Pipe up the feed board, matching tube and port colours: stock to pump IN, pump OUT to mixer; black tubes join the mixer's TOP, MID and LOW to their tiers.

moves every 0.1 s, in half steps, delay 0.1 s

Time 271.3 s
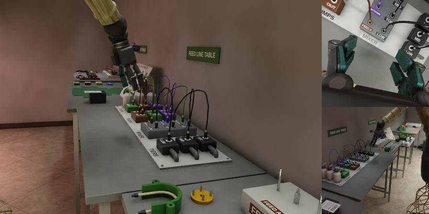C513 R475536511529594518553500415080e411415413

hold
hold
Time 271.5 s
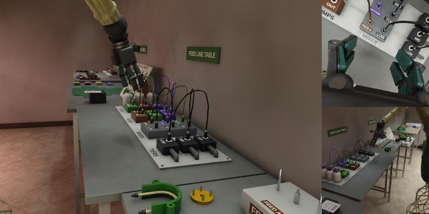C513 R475536511529594518553500415080e411415413

done
